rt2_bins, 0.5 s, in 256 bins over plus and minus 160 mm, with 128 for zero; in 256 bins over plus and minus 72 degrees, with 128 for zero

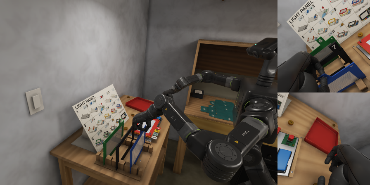R 525 -159 120, 0 0 -100, 97 -25 1, 18, tips 17 24 107, 17 70 107, 6 43 74, -10 41 66, -22 39 59. L 499 351 165, 0 0 -100, -99 -12 0, 0, tips 18 -38 106, 20 -51 108, 7 -44 66, -10 -40 60, -21 -40 55. Base. Camera 217 967 656, 41 -83 -37, -88 -47 6

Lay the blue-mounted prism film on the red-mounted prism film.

0 128 128 128 128 128 128 207 128 128 128 128 128 128 128 128 128 128 128 128 128 128 128 129 98 188 128 122 128 255 128 128 128 128 128 128 128 127 127 128 127 127 128 128 126 128 128 128
